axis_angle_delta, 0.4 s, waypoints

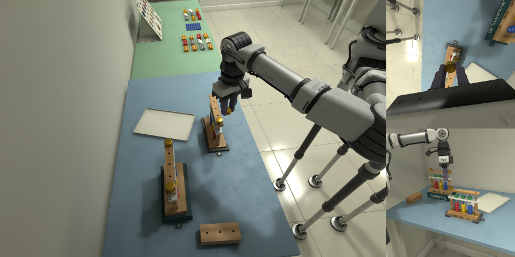R 660 -15 1032, 1 -1 -100, 90 44 0, 24. Base. Camera 822 490 1521, -5 -66 -75, -99 12 -4

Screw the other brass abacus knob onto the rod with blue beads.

position: 0.6 -5.3 4.2; rotation: -0.01 0.01 1.00 26.3; gripper: 1.5
